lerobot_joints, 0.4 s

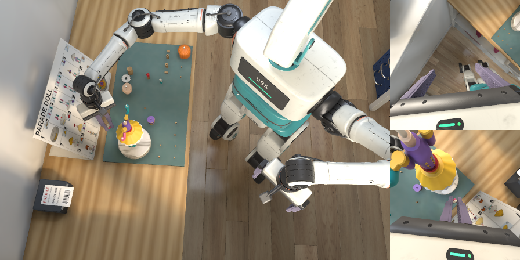R joints 78 50 -82 63 -84 80 -66, 571 -361 138, 5 22 -97, 97 -22 0, 14. L joints -18 133 42 113 -46 88 -135, 357 258 403, 0 0 -100, 0 -100 0, 128. Torso joints 390. Base. Camera 663 206 1436, -24 -23 -94, -73 69 2
{"right_j1.pos": 78.2, "right_j2.pos": 49.8, "right_j3.pos": -81.6, "right_j4.pos": 63.0, "right_j5.pos": -84.5, "right_j6.pos": 80.3, "right_j7.pos": -65.6, "right_grip.pos": 11, "left_j1.pos": -18.1, "left_j2.pos": 133.2, "left_j3.pos": 41.5, "left_j4.pos": 112.8, "left_j5.pos": -46.5, "left_j6.pos": 87.6, "left_j7.pos": -135.5, "left_grip.pos": 100, "t1.pos": 390.2, "forward.pos": 0.0, "left.pos": 0.0, "turn_left.pos": 0.0}

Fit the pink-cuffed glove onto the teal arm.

{"right_j1.pos": 88.7, "right_j2.pos": 51.6, "right_j3.pos": -78.6, "right_j4.pos": 67.8, "right_j5.pos": -81.9, "right_j6.pos": 96.4, "right_j7.pos": -75.5, "right_grip.pos": 0, "left_j1.pos": -18.0, "left_j2.pos": 133.1, "left_j3.pos": 41.6, "left_j4.pos": 112.9, "left_j5.pos": -46.5, "left_j6.pos": 87.7, "left_j7.pos": -135.4, "left_grip.pos": 100, "t1.pos": 390.1, "forward.pos": -0.1, "left.pos": 0.0, "turn_left.pos": 0.0}
